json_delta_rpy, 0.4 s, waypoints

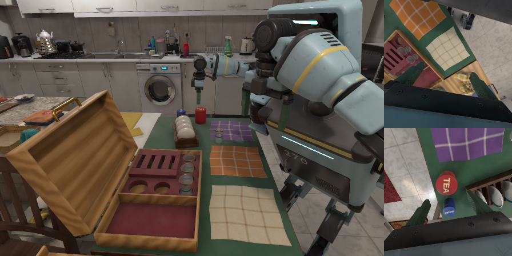R 94 -685 954, 0 -5 -100, 61 79 -4, 88. L 361 -57 1137, 0 0 -100, 0 100 0, 110. Base. Camera 827 260 1386, -52 -72 -46, -81 59 -1

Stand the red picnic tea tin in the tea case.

{"right": {"position": {"x": -16.3, "y": -0.4, "z": -18.8}, "rotation": {"roll": 2.2, "pitch": 0.1, "yaw": -2.6}}, "left": {"position": {"x": 0.1, "y": 0.0, "z": 0.1}}, "base": {"forward": 0.0, "left": 0.2, "turn_left": 0.0}}
